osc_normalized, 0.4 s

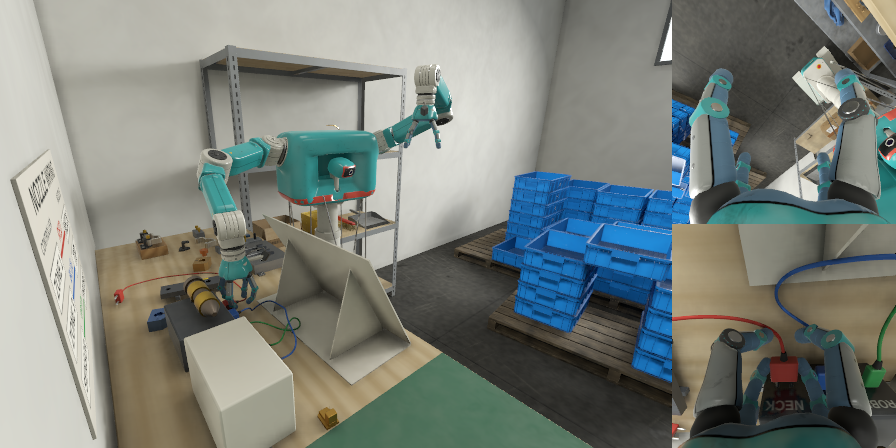R 505 -537 49, 0 2 -100, 78 -62 -2, 39, tips 0 -25 123, 25 0 123, 0 28 124, -28 0 124. L 467 130 433, 0 0 -100, 0 -100 0, 126, tips 0 73 123, 73 0 123, 0 -73 123, -73 0 123. Base. Camera 1312 -681 510, -83 46 -30, 49 87 -1

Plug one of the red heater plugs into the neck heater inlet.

[0.001, -0.012, 0.001, -0.003, -0.009, 0.003, 0.61, 0.000, 0.000, 0.000, 0.000, 0.000, 0.000, 0.000, 0.000, -0.006, 0.000, 0.000, 0.000, 0.000, 0.000, 0.000, 0.000, 0.000, 0.000, -1.00, 0.000, 0.000, 0.000, 0.000, 0.000, 0.000, 0.000, 0.000, 0.000, 0.000, 0.000, 0.000, 0.000, 0.000, 0.000]
